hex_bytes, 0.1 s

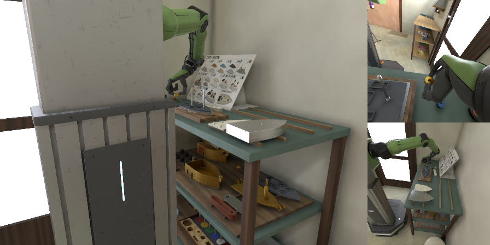R -38 179 1174, 0 95 -31, -98 -6 -18, 10, tips 18 29 107, 18 63 108, 6 45 65, -10 42 57. Base. Camera 1050, 0 26 97, 100 1 0

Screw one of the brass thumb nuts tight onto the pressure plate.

825808782800800800FFF800800800800800800800800800800800800800800800
